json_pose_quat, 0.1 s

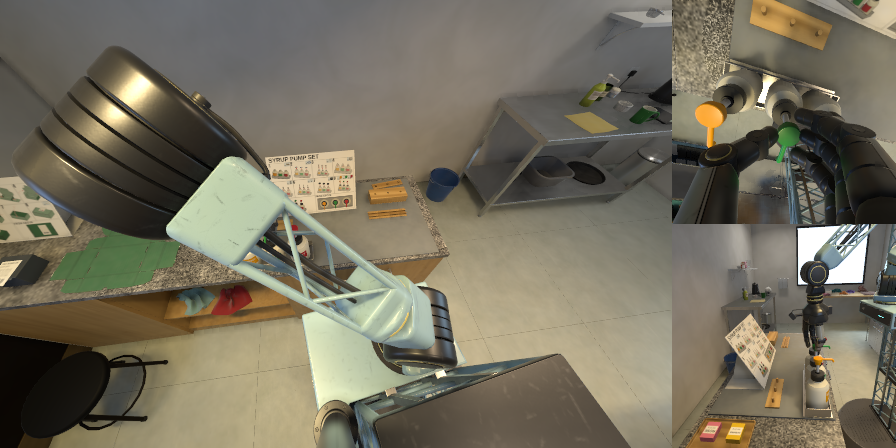R 537 330 243, -7 -8 -99, 11 -99 7, 27, tips 0 -19 176, 30 21 177, 0 31 179, -30 21 178. Base. Camera 10 185 939, 56 -15 -81, -26 -97 0
{"arm": {"position": [0.537, 0.330, 0.243], "rotation": [0.037, 0.997, 0.056, -0.039], "gripper": 0.027, "thumb": [0.000, -0.019, 0.176], "index": [0.030, 0.021, 0.177], "middle": [0.000, 0.031, 0.179], "ring": [-0.030, 0.021, 0.178]}, "base": [0.000, 0.000, 0.000]}

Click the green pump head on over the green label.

{"arm": {"position": [0.537, 0.330, 0.250], "rotation": [0.035, 0.997, 0.056, -0.040], "gripper": 0.012, "thumb": [0.000, -0.007, 0.171], "middle": [0.000, 0.009, 0.174], "ring": [-0.030, 0.020, 0.178]}}
